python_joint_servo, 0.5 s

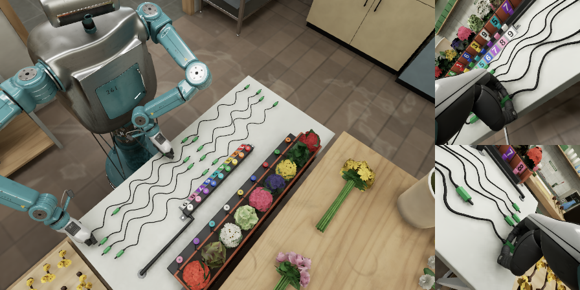R joints 97 85 -131 106 38 -22 50, 414 -455 845, 0 -6 -100, 99 12 0, 1, tips 18 35 105, 19 58 106, 6 44 70. L joints 83 0 -119 109 38 -92 127, 363 -15 845, -1 5 -100, -99 -12 0, 1, tips 18 -35 105, 19 -59 106, 6 -43 71. Torso joints 336. Base. Camera 875 -326 1945, -30 40 -87, 74 67 5
right.servo_j([1.698, 1.481, -2.290, 1.851, 0.666, -0.381, 0.877])
right.gripper.move(0.001)
right.move_thumb(0.018, 0.035, 0.105)
right.move_index(0.019, 0.058, 0.106)
right.move_middle(0.006, 0.044, 0.070)
left.servo_j([1.448, 0.004, -2.071, 1.898, 0.668, -1.613, 2.219])
left.gripper.move(0.001)
left.move_thumb(0.018, -0.035, 0.105)
left.move_index(0.019, -0.059, 0.106)
left.move_middle(0.006, -0.043, 0.071)
torso.move(0.336)
base.move(0.000, 0.000, 0.000)

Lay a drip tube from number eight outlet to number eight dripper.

right.servo_j([1.741, 1.517, -2.279, 1.881, 0.762, -0.420, 0.768])
right.gripper.move(0.000)
right.move_thumb(0.020, 0.049, 0.097)
right.move_index(0.022, 0.044, 0.099)
right.move_middle(0.006, 0.044, 0.065)
left.servo_j([1.469, 0.013, -2.043, 1.929, 0.692, -1.637, 2.211])
left.gripper.move(0.000)
left.move_thumb(0.020, -0.049, 0.098)
left.move_index(0.022, -0.045, 0.099)
left.move_middle(0.006, -0.043, 0.066)
